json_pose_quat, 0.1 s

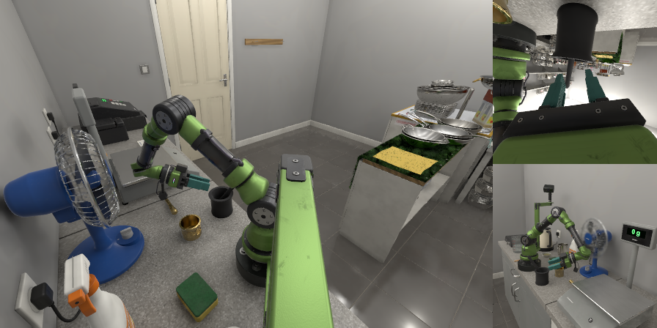R 229 -185 994, -91 -21 -37, 33 -90 -30, 39. Camera -7 411 1441, 13 -86 -50, -99 -15 0
{"arm": {"position": [0.229, -0.185, 0.994], "rotation": [0.027, -0.794, -0.228, 0.562], "gripper": 0.039}}

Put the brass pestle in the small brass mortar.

{"arm": {"position": [0.254, -0.186, 0.992], "rotation": [0.056, -0.808, -0.332, 0.484]}}
